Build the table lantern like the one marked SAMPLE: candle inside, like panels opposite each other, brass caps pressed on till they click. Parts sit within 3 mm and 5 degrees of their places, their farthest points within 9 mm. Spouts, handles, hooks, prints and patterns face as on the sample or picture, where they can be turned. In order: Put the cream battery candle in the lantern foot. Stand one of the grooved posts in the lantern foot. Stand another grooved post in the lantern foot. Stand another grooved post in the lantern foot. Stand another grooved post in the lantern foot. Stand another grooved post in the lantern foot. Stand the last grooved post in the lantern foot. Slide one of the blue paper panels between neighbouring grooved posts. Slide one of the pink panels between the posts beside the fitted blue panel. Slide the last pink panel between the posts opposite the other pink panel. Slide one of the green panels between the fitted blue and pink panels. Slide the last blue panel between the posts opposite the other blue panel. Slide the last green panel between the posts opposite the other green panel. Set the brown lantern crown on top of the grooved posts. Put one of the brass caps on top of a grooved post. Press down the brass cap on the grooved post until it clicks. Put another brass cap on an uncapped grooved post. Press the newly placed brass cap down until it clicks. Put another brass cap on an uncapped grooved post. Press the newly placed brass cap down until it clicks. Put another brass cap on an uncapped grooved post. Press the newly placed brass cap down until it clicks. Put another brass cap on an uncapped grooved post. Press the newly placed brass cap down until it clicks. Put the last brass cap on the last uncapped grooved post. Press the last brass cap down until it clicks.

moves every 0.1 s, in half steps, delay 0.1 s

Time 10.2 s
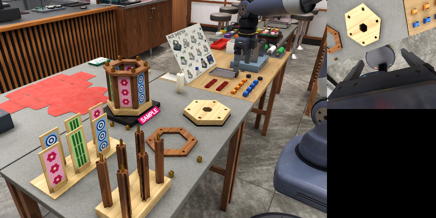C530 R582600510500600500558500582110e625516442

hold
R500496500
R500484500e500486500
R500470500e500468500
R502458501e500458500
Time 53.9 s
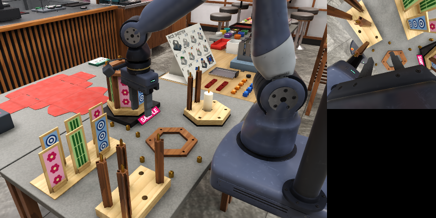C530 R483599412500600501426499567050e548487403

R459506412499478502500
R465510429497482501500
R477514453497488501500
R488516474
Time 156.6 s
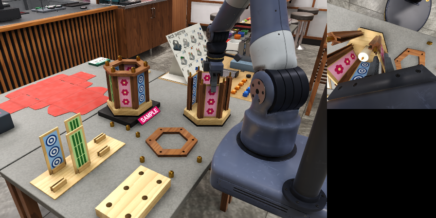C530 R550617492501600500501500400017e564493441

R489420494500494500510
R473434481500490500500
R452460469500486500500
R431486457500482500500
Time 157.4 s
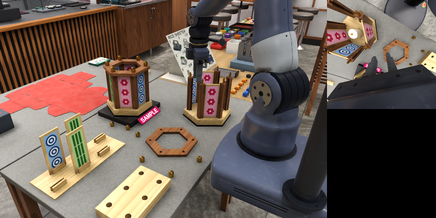C530 R530602479501600501521501402027e561487425

R407510441497478501500
R407510441499478502500
R407510441499478502500
R405510440499478502500
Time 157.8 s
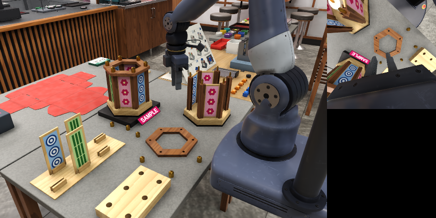C530 R509604466501600500537500407027e553488422

R406510443499478502500
R407510441499476502500
R405510440499476502500
R406510443499478502500
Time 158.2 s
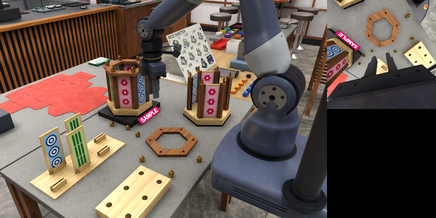C530 R489606453501600501552500415027e542491420

R406510443499478502500
R405510440499478502500
R407508441499478502500
R407508441499478502500
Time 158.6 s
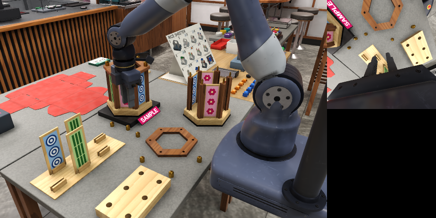C530 R468608440501600501566500425027e530496417

R409508442500478500500
R408510444500478500500
R410510444499478502500
R420512450499480502500
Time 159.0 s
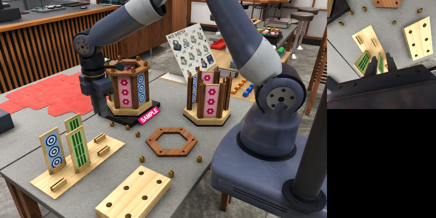C530 R447610427501600501578500437027e516505412

R433514457499484502500
R457516473499490502500
R478514485499494502500
R491510495
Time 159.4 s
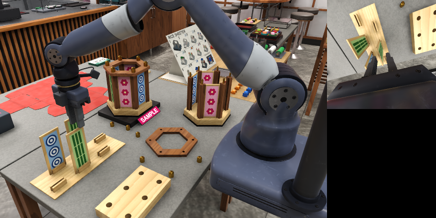C530 R433613417500600501585500447027e506514408

R499506497
hold
R504500501
hold
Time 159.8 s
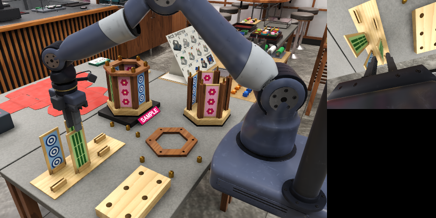C530 R431615416500600501585500448027e505516408

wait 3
R504496500
R506496500
hold
hold
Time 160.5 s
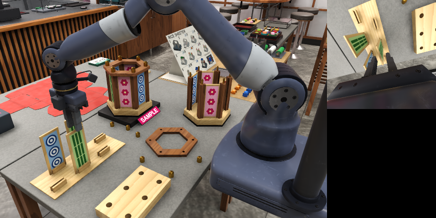C530 R431615416500600501585500448027e505516408

hold
R501510503
R501522503
R502532501
R502536501
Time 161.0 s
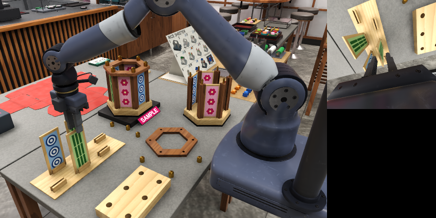C530 R431618417500600501585500448027e504517408

R502528501
R502516501
hold
hold
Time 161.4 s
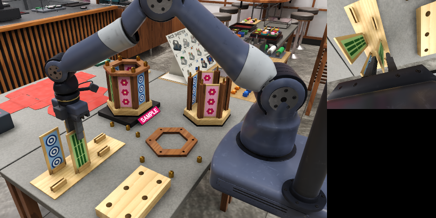C530 R431624417500600501585500448027e502520408

R502498501498500499472
hold
hold
hold
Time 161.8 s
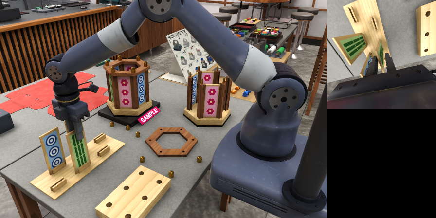C530 R431624417500600500585500448019e502520409

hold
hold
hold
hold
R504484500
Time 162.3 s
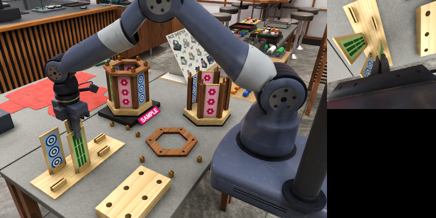C530 R431624417500600500585500448003e502520409

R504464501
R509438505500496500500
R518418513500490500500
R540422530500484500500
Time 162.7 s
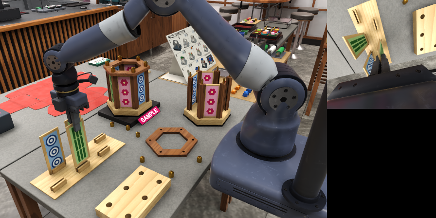C530 R432615417500600500586500450004e505517409

R559434548500480500500
R575450561500478500500
R581462563500476500500
R582466565500476500500
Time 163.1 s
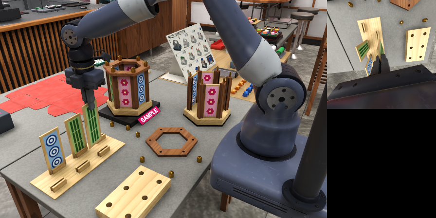C530 R445602428500600500593500463003e516505412

R584466566500476500500
R582468565501476498500
R580468565501476498500
R580468565500478500500
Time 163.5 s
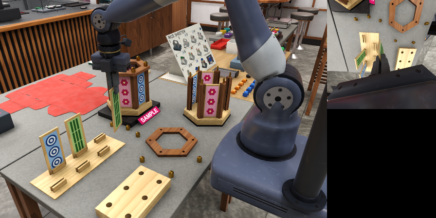C530 R462595442500600500598500481003e530496416

R582466565500478500500
R582468565501476498500
R582468565501476498500
R581468563500476500500
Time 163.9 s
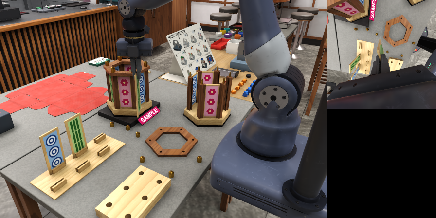C530 R480588457500600500600500499003e543490419

R582466565500476500500
R580468565501478498500
R582468565501476498500
R582468565500476500500
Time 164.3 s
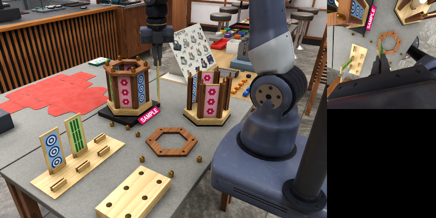C530 R497582471500600500599500516003e553487420

R580468565500476500500
R580468565501476498500
R580468565501476498500
R580468565500476500500
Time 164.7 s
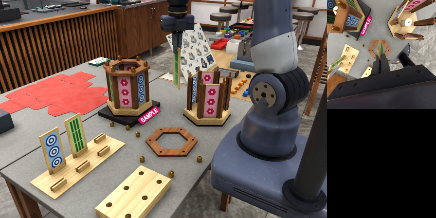C530 R515574485500600500594500534003e560486421

R576470563500478500500
R569476556503480499500
R558484545503484499500
R536498529500490500500
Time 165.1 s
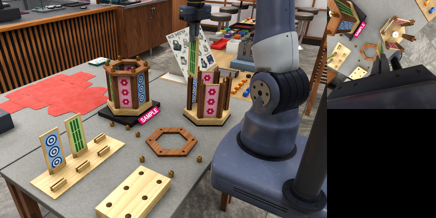C530 R530569498500600500587500548003e564486424

R518510515500494500500
R506512507
R502508501
hold
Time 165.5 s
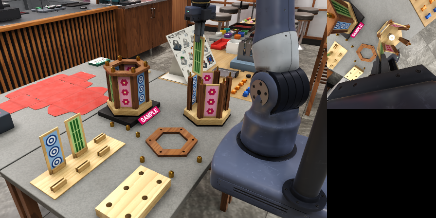C530 R534570501500600500586500552003e565487426

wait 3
R501500498
R499502497
hold
R499500497
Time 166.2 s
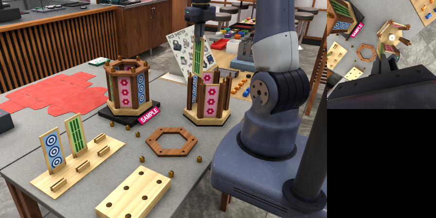C530 R534571501500600501586500552003e565487426

hold
hold
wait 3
R499508502
R499518502
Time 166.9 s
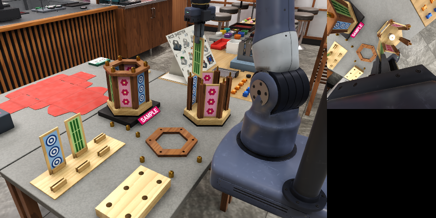C530 R534571501500600501586500552003e565487426

R499522502502502501500
R500520500
R501518498
R500514500
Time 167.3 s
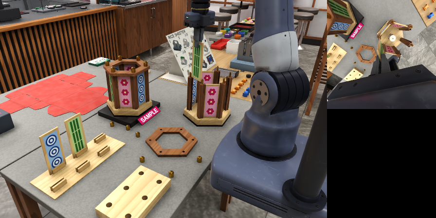C530 R533576501499600501586500551003e564487428

R500508500
R502506501
hold
R501502498
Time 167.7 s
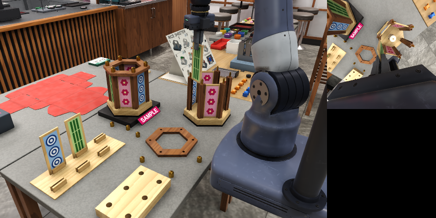C530 R533578502499600501586500551003e564488428

R501500498
hold
R500500500
R500512500
R501530498
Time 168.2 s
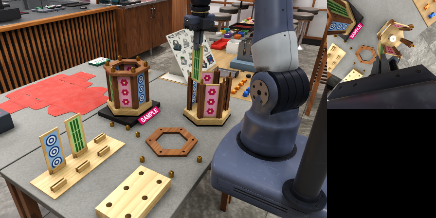C530 R533578502499600501586500551003e564488429

R503550499
R502566501
R500574500
R500576500
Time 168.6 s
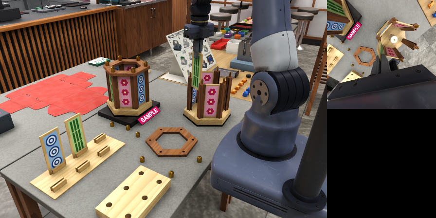C530 R534588502499600501586500551003e562489433

R500576500
R503574499
R503570499
R501562498501498503500
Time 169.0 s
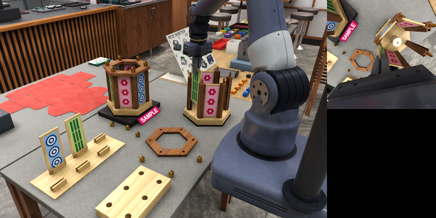C530 R533605502500600501586500551003e559493440

R500546500
R503532499500500500500
R502518501
R500510500
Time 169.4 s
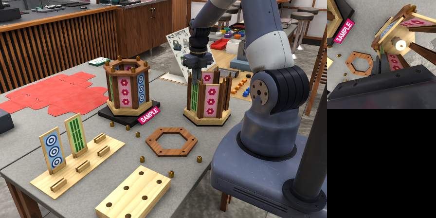C530 R534616502499600501586500551003e557497446

hold
hold
R500502500
R500500500500500500515
hold
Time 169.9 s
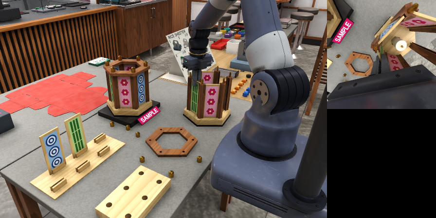C530 R534617502499600501586500551003e556497447

hold
hold
hold
hold
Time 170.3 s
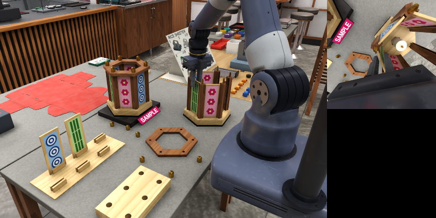C530 R533617502499600501586500551018e556498447

hold
R501482498
R501462498
R493438495502504501500
R483428487500508500510
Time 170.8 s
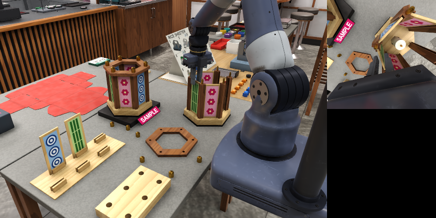C530 R533613502499600501586500551018e557496445

R465446474500512500500
R448474461500516500500
R427492449500518500500
R416504440498520499500
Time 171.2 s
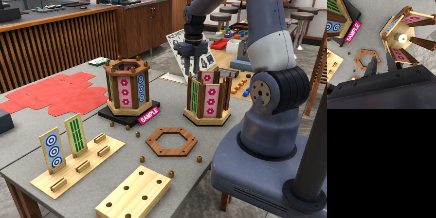C530 R526602497499600502590500544028e557492436

R411508436498522499500
R413508437499522502500
R414506439499522502500
R414506439499522502500
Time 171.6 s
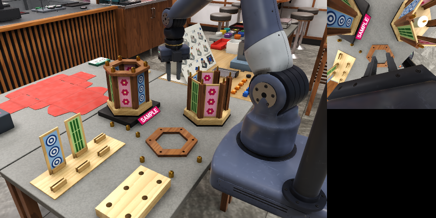C530 R507603483500600502596500529028e550492432

R414508439499522502500
R411508436500522500500
R411506436500522500500
R410506438499522502500
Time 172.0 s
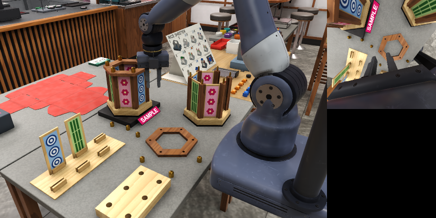C530 R488605470500600502599500513028e540494428

R414508439499522502500
R414508439499522502500
R414506439499522502500
R414506439499522502500
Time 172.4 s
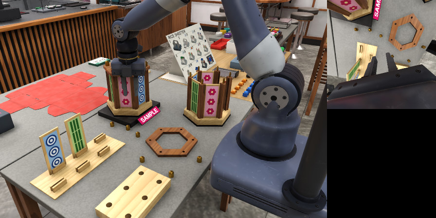C530 R468607456500600502600500496028e530498424

R414506439500522500500
R413506437500522500500
R411508436499522502500
R412508439499522502500
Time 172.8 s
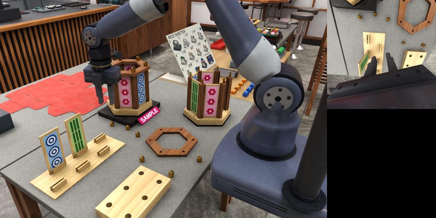C530 R449608442500600502598500479028e518505419

R414506439499522502500
R414506439499522502500
R414506439499522502500
R416506440499522502500
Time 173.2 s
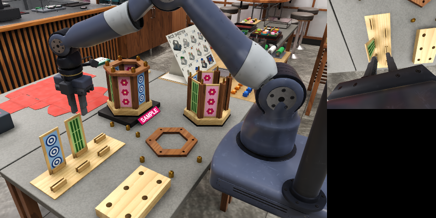C530 R429610429500600501593500463028e505517414

R426510446499518502500
R441514458499514502500
R461514472499510502500
R480514486500506500500
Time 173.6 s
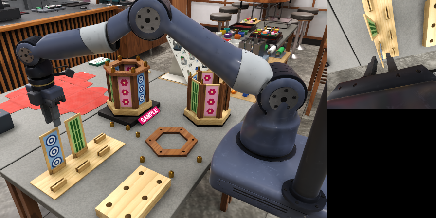C530 R413613417500600501587501450028e495532408

R493510495
R498506499
R502502501499500502500
hold
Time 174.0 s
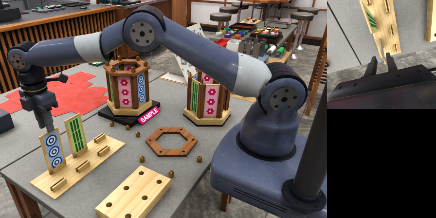C530 R410615415500600501585500448028e492537407

hold
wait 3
R504496501
hold
hold
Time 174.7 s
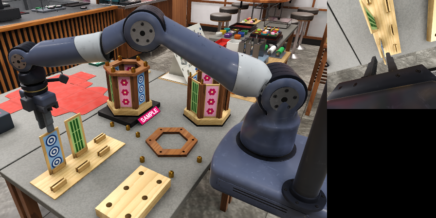C530 R410615415500600501585501448028e492537407

R504498501
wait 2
R502510501
R502522501
R502532501
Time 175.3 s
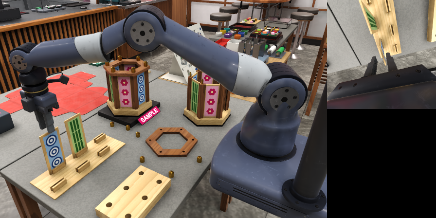C530 R410617415500600501585501448028e492537408

R502536501500502500500
R502528501
R503516499
R503504499
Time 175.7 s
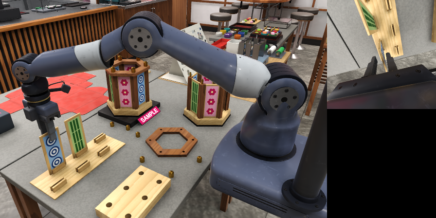C530 R410624415500600501585500447028e491540408

hold
hold
R504498501499500502472
hold
R504496501500500500500
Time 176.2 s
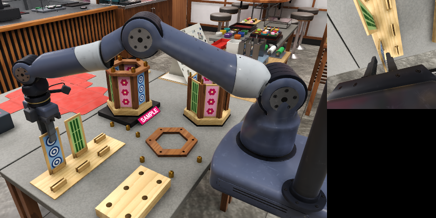C530 R410624415499600501585501447026e491540408

R502498501
hold
hold
hold
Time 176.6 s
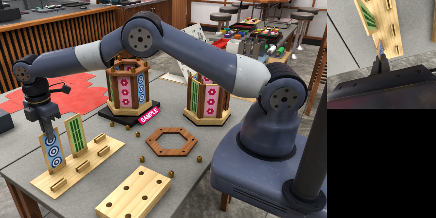C530 R410624415500600501585501447003e491541408

hold
R502484501
R504466501
R509436504
R522420509
R547420518
